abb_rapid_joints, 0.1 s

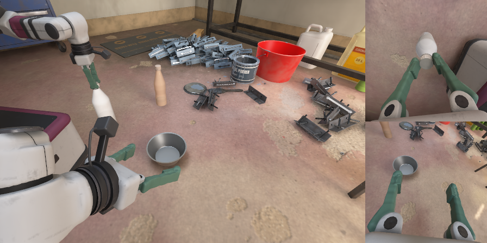R joints 27 -8 71 44 -69 -65, 530 10 287, 30 77 -56, 93 -36 0, 100. L joints -32 30 126 28 -92 -152, 179 381 240, 0 0 -100, 34 -94 0, 29. Torso joints 251. Camera 629 -194 586, -12 74 -66, 99 16 0
T_ROB_R: MoveAbsJ [27.2,-7.6,71.2,44.0,-68.7,-64.9], vmax, fine, tool0;
T_ROB_R: g_MoveTo 100.0;
T_ROB_L: MoveAbsJ [-31.8,29.6,126.5,27.5,-91.7,-151.8], vmax, fine, tool0;
T_ROB_L: g_MoveTo 28.7;
Set_torso [251.0];

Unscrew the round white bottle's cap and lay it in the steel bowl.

T_ROB_L: MoveAbsJ [-31.9,30.2,127.7,28.1,-92.5,-150.9], vmax, fine, tool0;
T_ROB_L: g_MoveTo 0.5;
